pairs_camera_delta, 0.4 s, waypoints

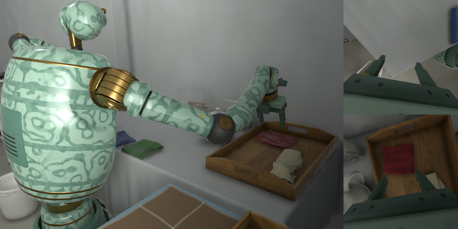R 389 30 1073, 30 77 56, 73 19 -66, 74. L -425 -71 1438, 6 95 31, 2 31 -95, 81. Base. Camera 495, -5 -95 -31

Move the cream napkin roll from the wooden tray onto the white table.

R: position x=-6 y=+29 z=-61 rotation rx=-1.7 ry=-3.0 rz=+0.7 | L: position x=+0 y=+0 z=+0 | base forward=+0 left=+0 turn_left=+0.0
